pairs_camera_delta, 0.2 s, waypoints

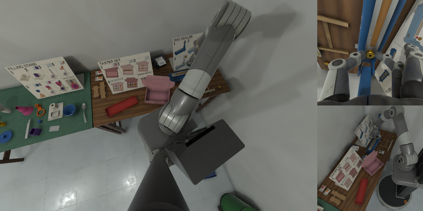R 342 -352 1004, 18 27 95, -45 -83 32, 25, tips 0 -25 175, 30 99 175, 0 24 178, -30 96 176. Camera 912, 0 -36 -93

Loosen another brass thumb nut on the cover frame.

position x=+0 y=-1 z=+1 rotation rx=+0.0 ry=+9.6 rz=+24.7 grip=+1 thumb thumb_x=+0 thumb_y=+0 thumb_z=+0 index index_x=+0 index_y=+26 index_z=-18 middle middle_x=+0 middle_y=-1 middle_z=+0 ring ring_x=+0 ring_y=+28 ring_z=-19
